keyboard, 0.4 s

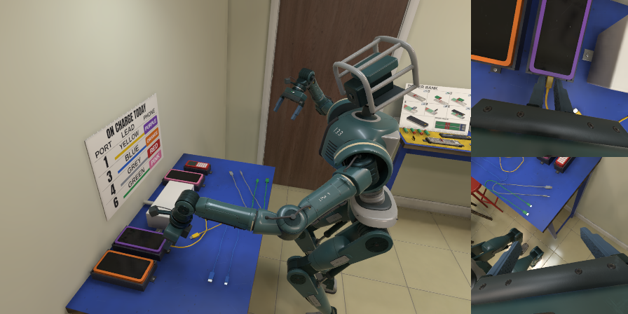R 261 524 1281, -46 82 -34, -60 0 80, 110. L -197 740 642, -37 93 8, 22 1 97, 18. Base. Camera 782, 2 52 85, 100 -4 0

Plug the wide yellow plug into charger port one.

L> d19 r26 s1 q2
